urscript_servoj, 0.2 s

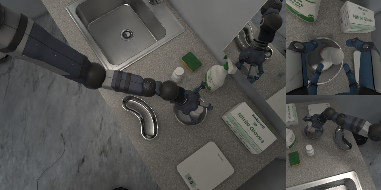R joints 44 22 71 0 -55 90, 415 -404 96, 44 -43 -79, -70 -72 0, 94, tips 0 -55 146, 55 0 147, 0 55 147, -55 0 147. Torso joints 599. Base. Camera 142 -387 904, 13 20 -97, 83 -56 -1
servoj([0.7718, 0.3785, 1.2450, 0.0012, -0.9627, 1.5717])
rq_move(96)
set_thumb([0.000, -0.055, 0.146])
set_index([0.055, 0.000, 0.147])
set_middle([0.000, 0.055, 0.147])
set_ring([-0.055, 0.000, 0.147])
set_torso([0.599])
set_base([0.000, 0.000, 0.0000])

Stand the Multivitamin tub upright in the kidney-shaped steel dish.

servoj([0.7267, 0.3250, 1.4604, 0.0061, -1.1330, 1.5676])
rq_move(95)
